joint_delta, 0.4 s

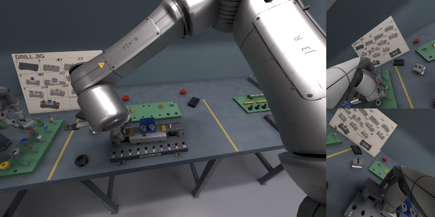R joints 123 26 -96 113 -102 72 -63, 451 96 90, -1 2 -100, 100 0 -1, 20, tips 14 25 134, 16 77 135, 7 46 77, -11 44 70. L joints 103 109 -84 127 -95 72 -125, 462 380 192, 0 0 -100, -97 -23 0, 6, tips 16 -34 134, 17 -67 135, 7 -47 80, -11 -43 71. Torso joints 618. Base. Head -9 41. Camera 137 -10 464, 74 -12 -66, -16 -99 0

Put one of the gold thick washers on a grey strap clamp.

R527523517458564536469501t500500500i500499500m500501503r500500500 L500500500499500499499499t500500499i500500500m500500500r500500500 B500500500 E501500
